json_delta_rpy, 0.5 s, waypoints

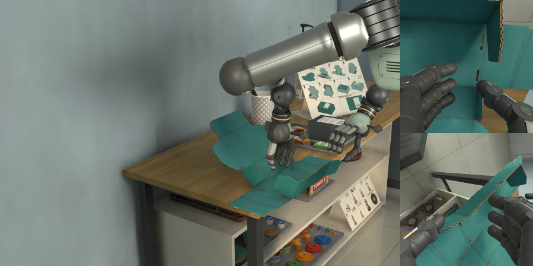R 291 -117 848, 23 63 -74, 26 70 67, 56, tips 0 -38 145, 23 37 147, 0 36 146, -23 36 146. L 421 83 848, 8 -1 -100, 2 100 -1, 25, tips 0 22 145, 23 -21 146, 0 -21 147, -23 -21 146. Base. Camera -364 1400 1473, 61 -73 -32, -77 -63 -4

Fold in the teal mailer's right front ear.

{"right": {"position": {"x": -0.9, "y": 2.0, "z": -5.5}, "rotation": {"roll": 0.5, "pitch": -0.2, "yaw": -0.2}, "thumb": {"thumb_x": 0.0, "thumb_y": -0.1, "thumb_z": -0.1}, "index": {"index_x": 0.0, "index_y": -0.4, "index_z": 0.3}, "middle": {"middle_x": 0.0, "middle_y": -0.3, "middle_z": 0.4}, "ring": {"ring_x": 0.0, "ring_y": 0.3, "ring_z": 0.0}}, "left": {"position": {"x": 5.5, "y": -9.1, "z": -79.9}, "rotation": {"roll": 1.0, "pitch": 1.6, "yaw": 0.3}, "grip": 0.21, "thumb": {"thumb_x": 0.0, "thumb_y": 0.4, "thumb_z": 0.1}, "index": {"index_x": 0.0, "index_y": 0.1, "index_z": 0.0}, "middle": {"middle_x": 0.0, "middle_y": 0.1, "middle_z": 0.1}, "ring": {"ring_x": 0.0, "ring_y": 0.1, "ring_z": 0.1}}, "base": {"forward": 0.1, "left": 0.1, "turn_left": 0.0}}
